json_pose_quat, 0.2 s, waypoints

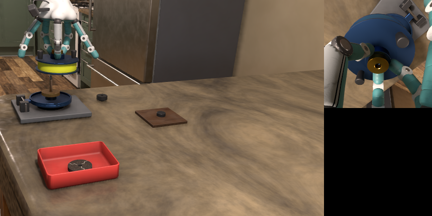R 489 92 188, 0 0 -100, 50 86 0, 30, tips 0 -22 145, 90 -30 145, 13 19 146, -14 20 146, -100 -32 140. Base. Camera -58 -788 421, 71 62 -34, 68 -72 10
{"arm": {"position": [0.489, 0.092, 0.188], "rotation": [0.000, -0.261, -0.965, 0.002], "gripper": 0.030, "thumb": [0.000, -0.022, 0.145], "index": [0.090, -0.030, 0.145], "middle": [0.013, 0.019, 0.146], "ring": [-0.014, 0.020, 0.146], "little": [-0.100, -0.032, 0.140]}, "base": [0.000, 0.000, 0.000]}

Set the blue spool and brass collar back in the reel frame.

{"arm": {"position": [0.493, 0.124, 0.184], "rotation": [0.002, -0.261, -0.965, -0.001], "gripper": 0.016, "thumb": [0.000, 0.009, 0.124], "middle": [-0.004, -0.005, 0.128], "ring": [0.003, -0.005, 0.128]}}
